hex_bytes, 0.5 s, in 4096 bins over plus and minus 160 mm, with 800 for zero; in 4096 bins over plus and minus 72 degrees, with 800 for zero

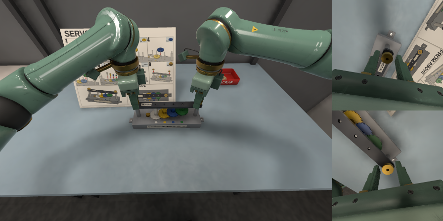R 114 307 311, 0 100 0, 49 0 87, 37. L -106 306 308, 0 100 0, -19 0 98, 37. Base. Head -8 49. Camera 414, 0 75 66, 100 0 0

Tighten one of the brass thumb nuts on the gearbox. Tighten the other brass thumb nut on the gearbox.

8018008008047FA41FAAA8017FC7FB803801425A98800800800800800
